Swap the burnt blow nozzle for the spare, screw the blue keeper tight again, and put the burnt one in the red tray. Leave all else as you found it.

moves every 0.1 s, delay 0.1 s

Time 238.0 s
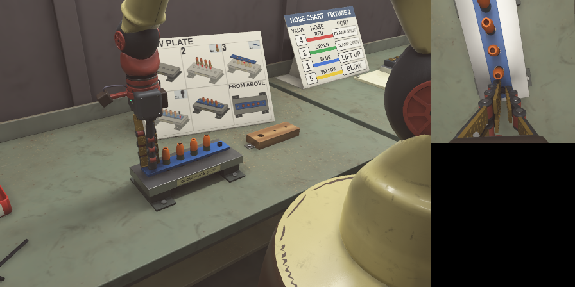C530 R466613429501600500523500403008e509460382

R500499499500560501500
R500499499500556501500
R500499499500536501500
hold
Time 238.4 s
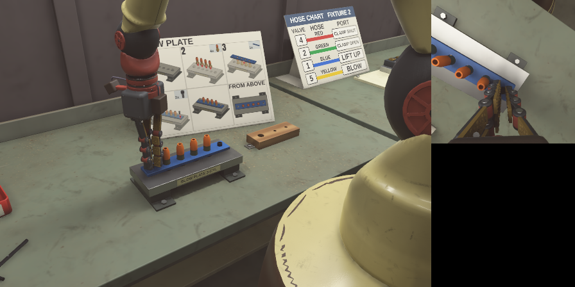C530 R466613429500600500447500415008e509460382

R500499499500502500500
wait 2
R500499499500500500515
R500499499500500500511
hold
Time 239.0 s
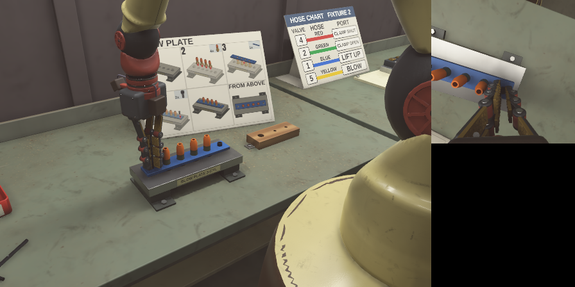C530 R465613429500600500442500418008e509460382

hold
hold
hold
R501497499500499500500
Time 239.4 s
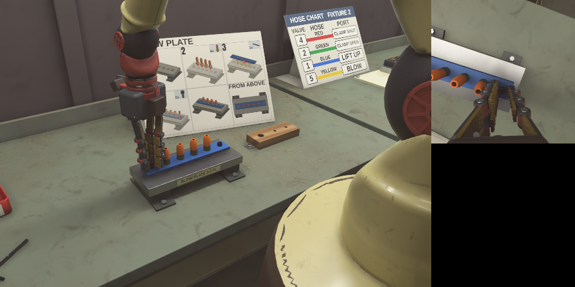C530 R465613429500600499442500418019e509461382

R502493499500494500500
R502489499500488501500
R500490498500485501500
R498494497500482500500
